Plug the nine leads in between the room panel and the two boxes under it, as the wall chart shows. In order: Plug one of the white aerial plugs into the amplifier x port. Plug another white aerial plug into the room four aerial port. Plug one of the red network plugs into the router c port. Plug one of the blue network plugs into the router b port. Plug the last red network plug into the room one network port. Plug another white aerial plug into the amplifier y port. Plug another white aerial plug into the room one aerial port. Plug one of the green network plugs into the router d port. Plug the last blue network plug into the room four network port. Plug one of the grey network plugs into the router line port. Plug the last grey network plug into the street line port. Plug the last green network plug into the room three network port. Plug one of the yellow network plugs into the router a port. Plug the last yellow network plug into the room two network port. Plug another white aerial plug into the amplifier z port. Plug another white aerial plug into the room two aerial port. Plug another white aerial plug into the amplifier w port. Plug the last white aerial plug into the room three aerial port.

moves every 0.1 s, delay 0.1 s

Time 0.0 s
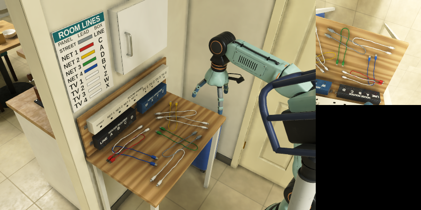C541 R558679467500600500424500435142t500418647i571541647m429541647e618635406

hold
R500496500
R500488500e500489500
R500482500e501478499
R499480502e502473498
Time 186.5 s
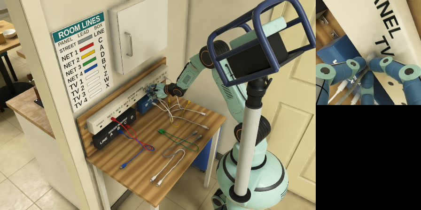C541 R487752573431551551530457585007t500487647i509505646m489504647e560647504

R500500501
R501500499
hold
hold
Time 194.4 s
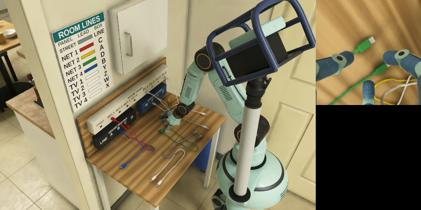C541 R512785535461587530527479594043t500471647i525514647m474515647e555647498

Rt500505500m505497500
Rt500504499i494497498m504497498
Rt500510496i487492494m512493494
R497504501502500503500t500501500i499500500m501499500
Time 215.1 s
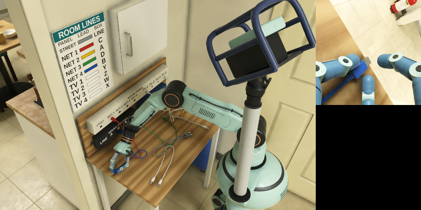C541 R442797464463564433408466519028t500478647i519511646m481511647e519690489

R500504500
hold
hold
R500500500
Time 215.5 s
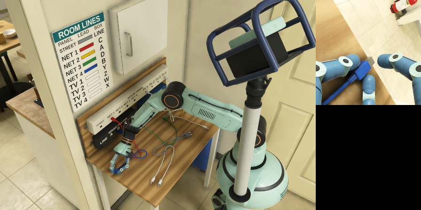C541 R442799464463564433408466519027t500479646i519511646m482511646e519691489

R500499500500501500500t500499500
R501498501500505500500m498500500
R503499501500509500500
R503500501500510500500m499500500
R503501501500510500500
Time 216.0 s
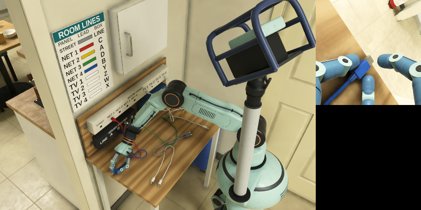C541 R443798465458564436409466525029t500478647i519511646m481511646e519689488

R502501501500506500500
R501502500500502500500
R500502500
Rm499500501
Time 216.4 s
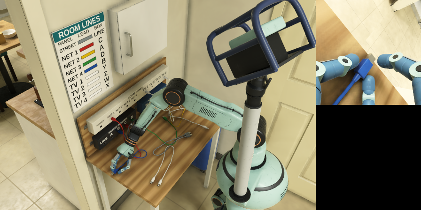C541 R443799465452564440412466533028t500478646i519511646m481511646e520686488

hold
Rm499499501
Rt500504500i497497500m503497500
hold
Rt500504500i496498500m504497500
Rt500504500i496498500m503497500
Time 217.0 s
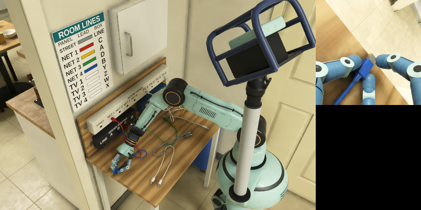C541 R443799465452564440412466533021t500482646i516509646m485509646e520686488

Rt500504500i496498500m503497500
Rt500504500i496498500m504497500
Rt500499500i496498500m500499500
Ri496498500
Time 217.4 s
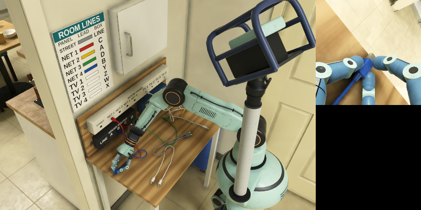C541 R443799465452564440412466533015t500484647i513507646m487509647e520686488

Ri496497500m499500499
Ri496497500
Ri496497500
Ri496498500
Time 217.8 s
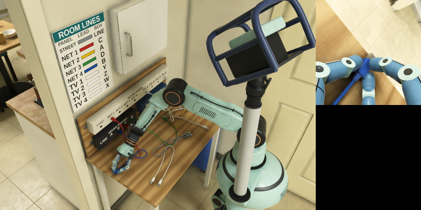C541 R443799465452564440412466533014t500482647i508505647m486509647e520686488

Rt500501499i499500499m501499499
Rt500506498i494497496m507496497
Rt500510496i490494493m512493494
Rt500511495i488493492m514492493
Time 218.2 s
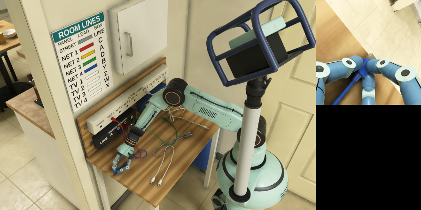C541 R443799465452564440412466533009t500484646i504503645m487508646e520686488

Rt500508497i492495495m510493495
R500499500t500506498i494497497m507493496
R500497501t500507497i493496496m508492495
R500494501t500506497i495497497m507493495
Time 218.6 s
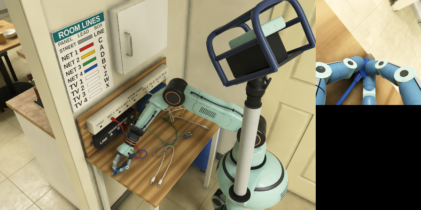C541 R443798465452564440412466533006t500485646i502501644m488508646e520686488

R501492500
R501489499t500507497i497498498
R500487500
R500491500
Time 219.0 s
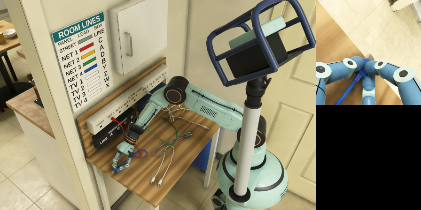C541 R444794465452564440412466533006t500484646i502501644m488508646e521683488

hold
hold
R503494505500501500500
R508485510500503500500
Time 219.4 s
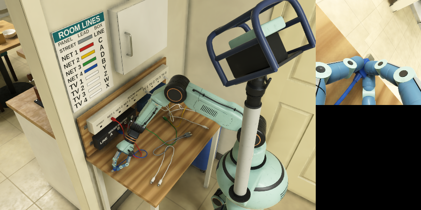C541 R444793465452564440412466533006t500484646i502501644m488508646e522681487

R512477515499506500500
R515471519498509500500i497499498m507492495
R517466523498513501500
R518462525498516502500
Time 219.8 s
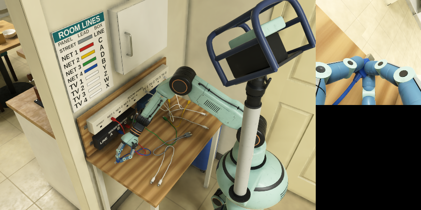C541 R450780474443563447418466547006t500484646i502501644m487508646e530667490

R518462524498517503500
R516464523499517503500
R514465523500518503500t500507496i498499499
R513466522500518504500
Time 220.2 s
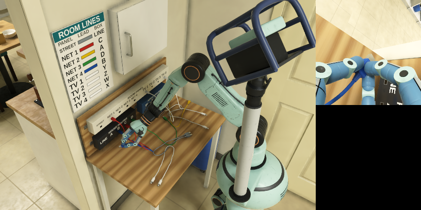C541 R456765484430559461433464565006t500484646i502502644m487507646e540655490

R512466522500518505500
R512466522501518505500
R511466521501517504500
R510466522501517505500t500509496i496498498m510491494
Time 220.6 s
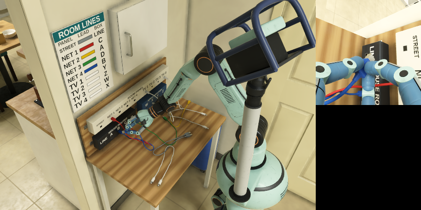C541 R462748496417553485459459581006t500484646i502501644m487507646e555640484

R510469524502518505500t500510495i495497497m511490493
R511471527501518504500t500511495i494497497m512490493
R513475530501518504500
R513481532501518503500
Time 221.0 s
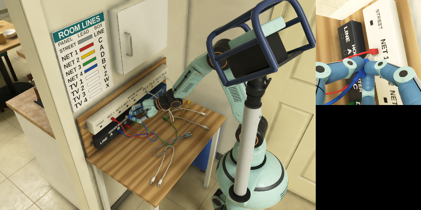C541 R466736507413548505481456588006t500485646i502501644m487507646e563634480

R513490536500519501500m512489492
R514500537498519500500
R514512537497518498500
R514521537497518496500
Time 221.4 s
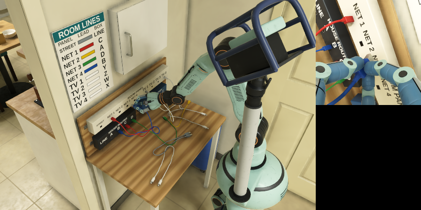C541 R473734525418548531509458590006t500485646i502501644m487507646e567632480

R511527538496517496500
R508530538496517496500
R504527535497514497500
R499522530499510498500
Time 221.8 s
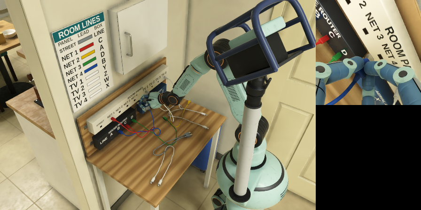C541 R477746541430554546528462588005t500485646i502501644m487507646e560638487

R494515523500506499500t499511495i496497497
R492510517500503500500
R493505510t499509496i498499499m511490493
R495503505501501500500t499508496i501500500m509491494
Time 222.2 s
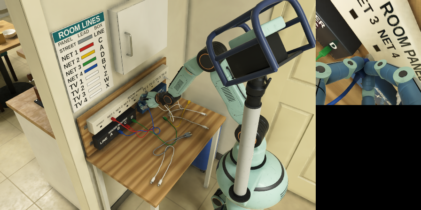C541 R475751549433555550533462586005t500485646i502501644m487507646e556642490

R497501502t499508496
Rt499508496
Rt499508496
R500500500
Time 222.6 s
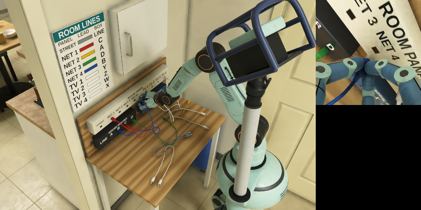C541 R474751550433555551534461586006t500485646i503502644m487507646e555643491

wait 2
R497498501500498499500
R494496503500497498500
R495497503
R496499503500499499500
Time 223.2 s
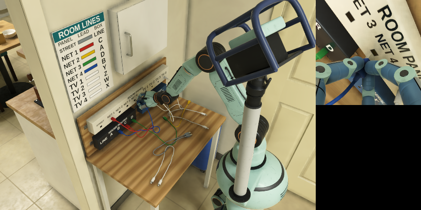C541 R473750550433555549531461587006t500485646i503502644m487507646e555643491

R497501503
R498502502
R498501502
R497500502
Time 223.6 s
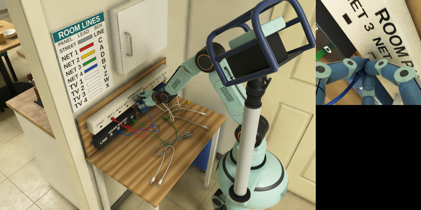C541 R471751552433556549530460587006t500485646i503502644m487507646e554644492

R497499502
R497500502
Rt499509496i499500500m511490493
R498500502t499510495i497499499m512489492
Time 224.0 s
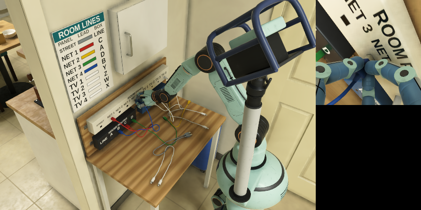C541 R470751552433556549530461587006t500485646i503502644m487507646e554644492

Rt499511495i496498499m513488491
Rt499511495
Rt499511495
R497501502t499511495m512489491
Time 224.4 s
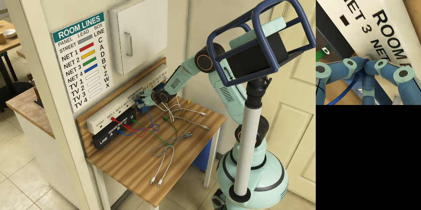C541 R470750552433556549530461587006t500485646i503501644m487507646e554644492

R496502503
R496502503
R497502503
R497502503
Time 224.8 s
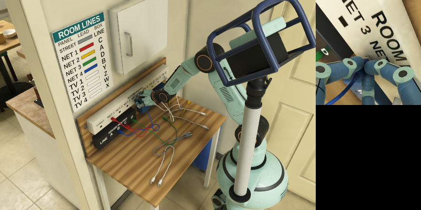C541 R470750553433556549530460587006t500484646i503501645m487507646e554645493

hold
hold
R498501501t500506497i498499499m506494496
R500500500500500501500t500501500i499500500m501500500
R502501499501500501500t500498500i502501500m498501500
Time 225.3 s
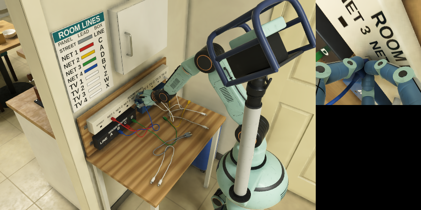C541 R470750553433556549530461587006t500484646i502501645m487507646e554645493

R504502497502500501500t500496500i504502500m497502500
R506504495503500502500t500495499i505503500m496502499
R507503495503499502500t500496500m497501500
R505503496503499502500t500500499m499500500
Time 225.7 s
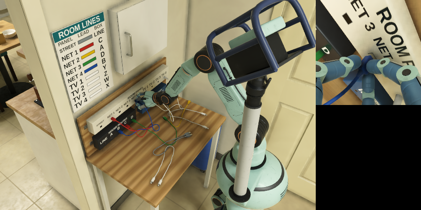C541 R472751551431552550531458586016t500479646i507504645m483509645e553645493

R503502497t500502500i503502500
Ri509505501
Rt500501501
Rt500500501m500501501
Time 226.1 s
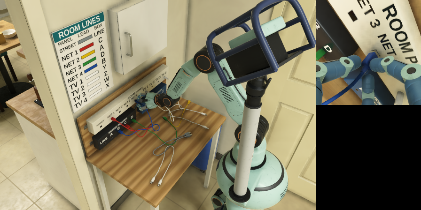C541 R473752550430551551531457585018t500481646i511507645m483509646e553645493

Rt500499501i504502501m499501501
Rt500504500i498499501m503499501
Rt500505500m504498500
Rt500505500
Rt500505500i496498500m505497500
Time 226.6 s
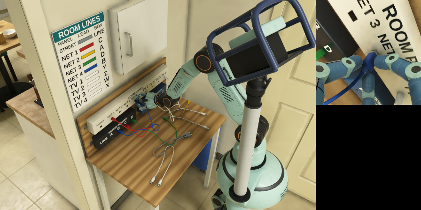C541 R473752550430551551531457585018t500483647i515508647m485509647e553645493

Rt500505500i496498500
Rt500501500i496498500m504497500
R500500500i496497500m500500499
R500500500t500499499i496497500m500500499
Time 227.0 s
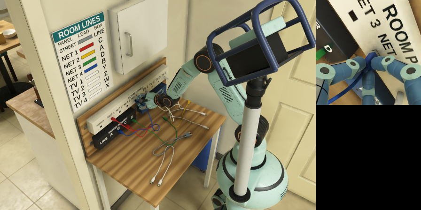C541 R473752550430551551531457585010t500487647i511506647m488507647e553645493

Ri495497500
Rt500501500i499500500
Rt500507497i493496495m508496496
hold
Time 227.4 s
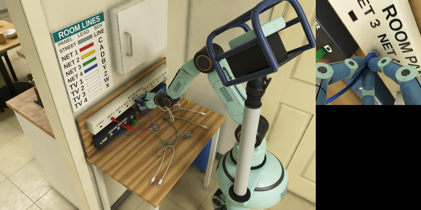C541 R473752550430550551531457585009t500486647i508504647m488507646e553645493

Rm507496497
Rt500504498
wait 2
R499499501
R498499502
R496499503
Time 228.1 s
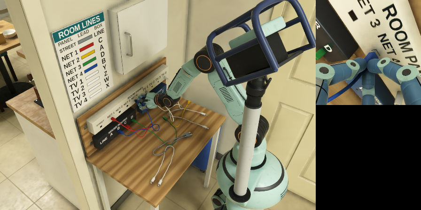C541 R473752550430551551531457585004t500488646i506503645m489506646e553645493

R495499504
R493499504t500505498
R492499505
R491500506
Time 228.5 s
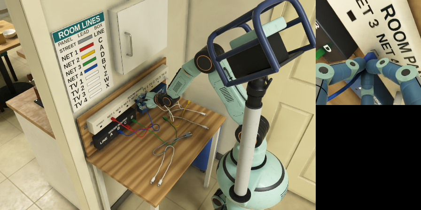C541 R473751551431551551531457585004t500488646i505502644m489504646e553645493

R491499507
R491498507
R491498507
R492498507
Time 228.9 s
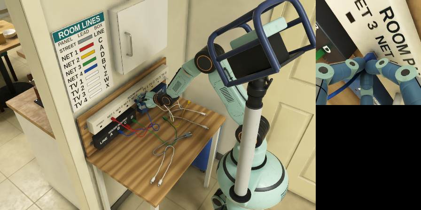C541 R472751551431552550530457585004t500487646i504501644m488504646e553645493

R495500504
R497501502
R499502500
R500501499
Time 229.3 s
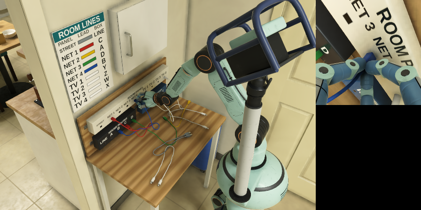C541 R472751551431551551530457585004t500488646i504502644m488505646e553645493

R500501499
R500501500
hold
hold
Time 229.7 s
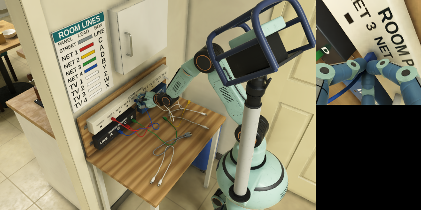C541 R472751551430551551531457585003t500489646i504503644m489506646e553645493

R500500500t500502499i499499499m505498497
Rt500496500i506503501m499501499
Rt500489500i514508502m492505500
Rt500487501i517509503m489507501
R500499500
hold
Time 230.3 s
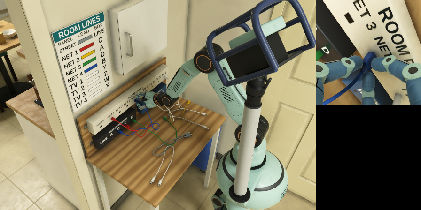C541 R472751551430551551531457585020t500480646i514508646m484509646e553645493

R504496497
R508493494499500500500m499500500
R514490490498503501500
R520489487497507503500
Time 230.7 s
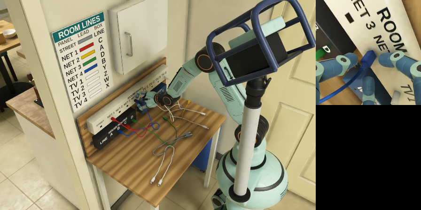C541 R474749549430551551531458585033t500475647i521512647m479512647e556642490

R526490483496512504500
R529493482495515504500
R528497484494517504500
R527501486495518503500
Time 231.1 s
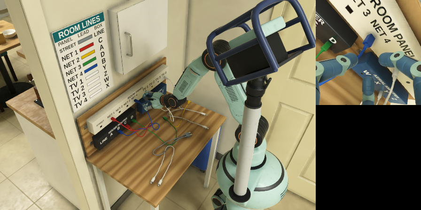C541 R486745542438551560549466580033t500475647i521512647m479512647e561636483

R525505487496518502500
R523508487496518502500
R521511489496518501500
R520513490496518500500
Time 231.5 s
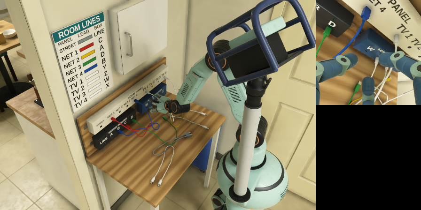C541 R497747537453553571570473566033t500475647i521512647m479512647e560635478

R517513491497518500500
R516515491498519499500
R514516491498519499500
R513515492498519499500
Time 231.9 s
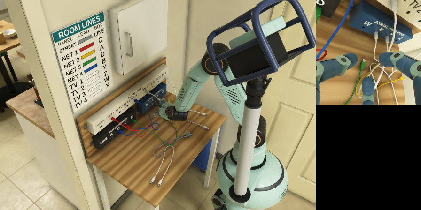C541 R505753534471556578584475549033t500475647i521512647m479512647e556637476

R513515493498519498500
R511516494499518498500
R510516494499518499500
R510515495498518499500
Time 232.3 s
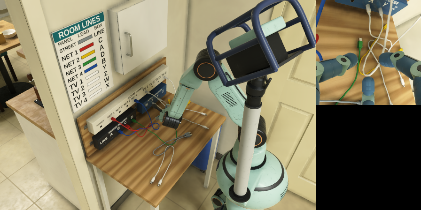C541 R511759530494558581594475524033t500475647i521512647m479512647e547643474

R509515495498518499500
R509515495498519499500
R509515496498519499500
R509515497498518499500
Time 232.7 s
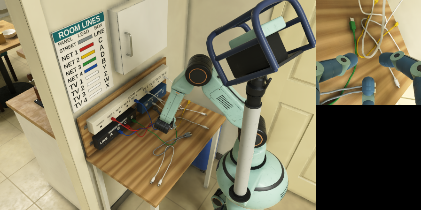C541 R516766528517560578597474498033t500475647i521512647m479512647e540649474

R509515497498518500500
R509514497498518500500
R509514497497518499500
R509515498497518499500
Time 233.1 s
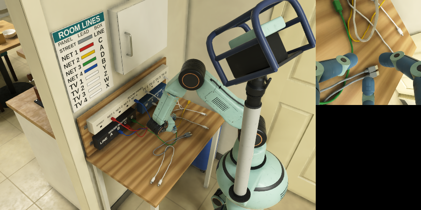C541 R521773526538562569592473473033t500475647i521512647m479512647e534655477

R510515499497518500500
R511516500497518500500
R512516501497518499500
R512516501496517499500
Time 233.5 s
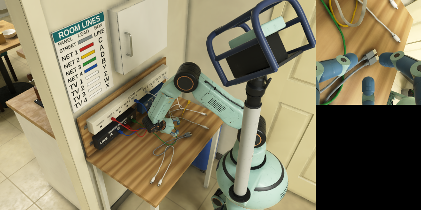C541 R526780525557564551580470447033t500475647i521512647m479512647e530664484

R512515502497515499500
R512513503498512499500
R510510503498507499500
R508508503499504499500
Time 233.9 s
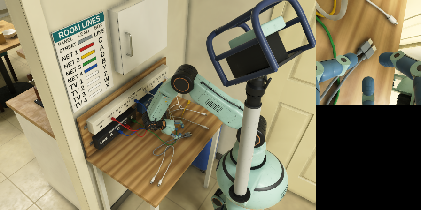C541 R531786525567565536568467434033t500475647i521512647m479512647e529669489

R504505502500501499500
hold
R500500500
hold
